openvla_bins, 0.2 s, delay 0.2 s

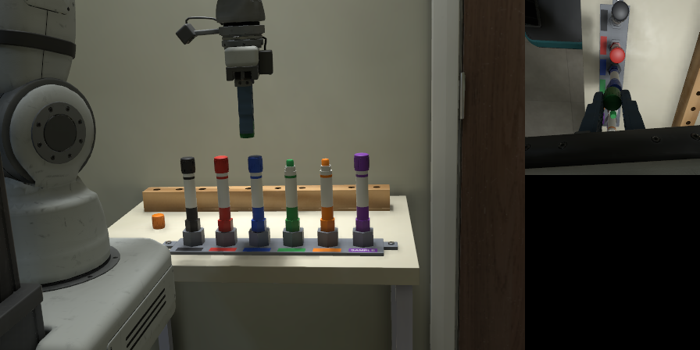R -24 -80 1004, 5 97 22, 3 -23 97, 22. Base. Camera 353, -5 -97 -23

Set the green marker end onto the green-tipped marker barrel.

141 136 128 125 94 119 36 128 128 128
